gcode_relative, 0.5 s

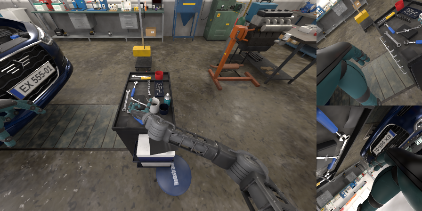R 636 97 1037, 100 2 -2, -3 94 -35, 96, tips 15 -12 123, 24 105 124, 6 106 125, -10 40 66. L 409 431 1181, 0 0 -100, -100 0 0, 96, tips 15 12 123, 24 -105 124, 6 -106 125, -10 -41 66. Base. Head 0 50. Camera 237 0 1487, 64 0 -77, 0 -100 0

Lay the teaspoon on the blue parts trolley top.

T1 G91 G1 X-0.2 Y-1.8 Z-8.4 A0.3 B1.2 C-0.5 S96.0
T1 M100 (thumb) 0.1 4.9 0.5
T1 M100 (index) 0.9 -7.2 0.6
T1 M100 (middle) 0.0 -5.5 0.0
T2 G91 G1 X2.0 Y-1.9 Z-1.5 A0.3 B0.0 C-0.8 S96.0
